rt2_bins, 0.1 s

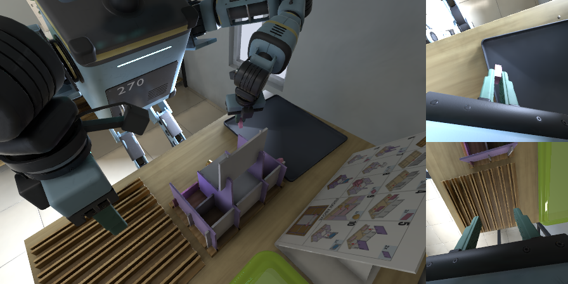R 532 -269 1038, 0 0 -100, 100 0 0, 60. L 379 189 835, -29 18 -94, 53 85 0, 11. Base. Camera 746 -237 1322, -53 43 -73, 66 75 -4

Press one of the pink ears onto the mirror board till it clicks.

0 128 128 128 128 128 128 116 136 118 139 128 128 151 254 128 128 128
